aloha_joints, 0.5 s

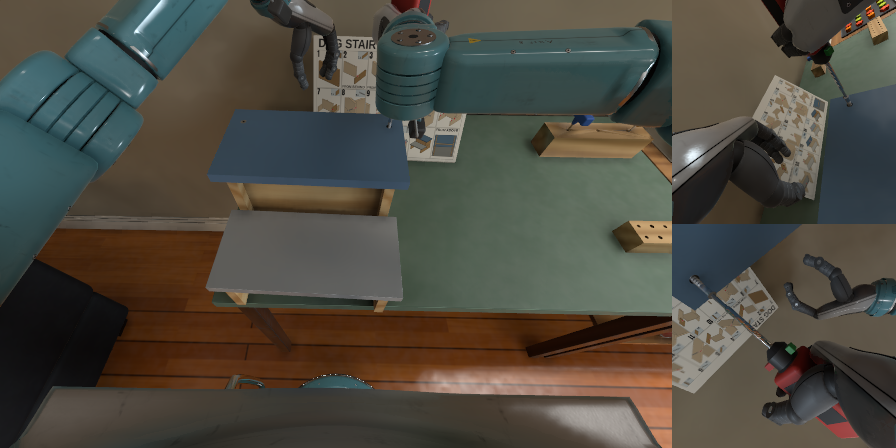R joints 102 24 -97 106 6 -89 7, 625 -131 1197, 71 -70 -5, 70 71 -2, 0, tips 17 23 126, 20 41 105, 5 34 94. L joints 89 9 -55 52 68 -74 -10, 654 48 1096, 0 0 -100, -70 72 0, 40, tips 15 -19 124, 21 -74 125, 4 -75 125. Torso joints 326. Base. Camera 132 1 1369, 56 1 -83, 2 -100 0
[1.556, 0.159, -0.961, 0.906, 1.194, -1.300, -0.182, 0.42, 0.015, -0.019, 0.124, 0.021, -0.074, 0.125, 0.004, -0.075, 0.125, 1.777, 0.425, -1.685, 1.856, 0.112, -1.553, 0.114, 0.00, 0.017, 0.023, 0.126, 0.020, 0.041, 0.105, 0.005, 0.034, 0.094, 0.326, 0.000, 0.000, 0.000]

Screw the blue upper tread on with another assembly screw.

[1.557, 0.158, -0.960, 0.904, 1.195, -1.300, -0.183, 0.42, 0.015, -0.019, 0.124, 0.021, -0.074, 0.125, 0.004, -0.075, 0.125, 1.769, 0.415, -1.693, 1.849, 0.102, -1.566, 0.121, 0.00, 0.018, 0.030, 0.126, 0.019, 0.031, 0.098, 0.005, 0.027, 0.077, 0.326, 0.000, 0.000, 0.000]
